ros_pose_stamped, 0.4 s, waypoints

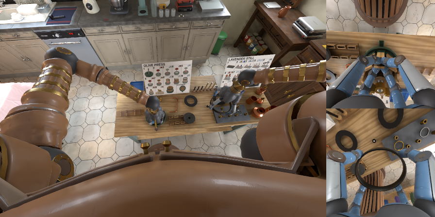R 421 -464 1022, 0 0 -100, -96 -27 0, 140, tips 0 -79 179, 79 0 179, 0 80 179, -80 0 179. L 386 17 925, 2 0 -100, -74 68 -2, 7, tips 0 13 177, 11 2 176, -2 -14 177, -12 -3 178. Base. Camera 97 -10 1742, 42 -4 -91, -11 -99 0
right_pose: {position: {x: 0.4210, y: -0.4635, z: 1.0216}, orientation: {x: 0.797, y: -0.604, z: 0.000, w: 0.000}}
right_gripper: {position: 0.1401}
right_thumb: {thumb_x: 0.0000, thumb_y: -0.0795, thumb_z: 0.1791}
right_index: {index_x: 0.0795, index_y: -0.0001, index_z: 0.1788}
right_middle: {middle_x: 0.0004, middle_y: 0.0803, middle_z: 0.1790}
right_ring: {ring_x: -0.0800, ring_y: -0.0002, ring_z: 0.1788}
left_pose: {position: {x: 0.3862, y: 0.0165, z: 0.9255}, orientation: {x: -0.402, y: 0.916, z: -0.005, w: 0.009}}
left_gripper: {position: 0.0069}
left_thumb: {thumb_x: 0.0000, thumb_y: 0.0129, thumb_z: 0.1771}
left_index: {index_x: 0.0110, index_y: 0.0025, index_z: 0.1763}
left_middle: {middle_x: -0.0017, middle_y: -0.0137, middle_z: 0.1767}
left_ring: {ring_x: -0.0123, ring_y: -0.0033, ring_z: 0.1777}
base: {forward: 0.0000, left: 0.0000, turn_left: 0.000}

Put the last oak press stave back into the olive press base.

right_pose: {position: {x: 0.4211, y: -0.4626, z: 1.0227}, orientation: {x: 0.797, y: -0.604, z: 0.002, w: 0.000}}
right_gripper: {position: 0.1253}
right_thumb: {thumb_x: -0.0010, thumb_y: -0.0613, thumb_z: 0.1791}
right_index: {index_x: 0.0454, index_y: 0.0022, index_z: 0.1748}
right_middle: {middle_x: -0.0018, middle_y: 0.0435, middle_z: 0.1751}
right_ring: {ring_x: -0.0430, ring_y: 0.0038, ring_z: 0.1740}
left_pose: {position: {x: 0.3891, y: 0.0171, z: 0.9182}, orientation: {x: -0.399, y: 0.917, z: -0.002, w: 0.000}}
left_gripper: {position: 0.0000}
left_thumb: {thumb_x: -0.0010, thumb_y: 0.0059, thumb_z: 0.1722}
left_index: {index_x: 0.0015, index_y: -0.0010, index_z: 0.1703}
left_middle: {middle_x: 0.0003, middle_y: -0.0032, middle_z: 0.1702}
left_ring: {ring_x: 0.0002, ring_y: 0.0008, ring_z: 0.1692}
base: {forward: -0.0002, left: 0.0000, turn_left: 0.000}
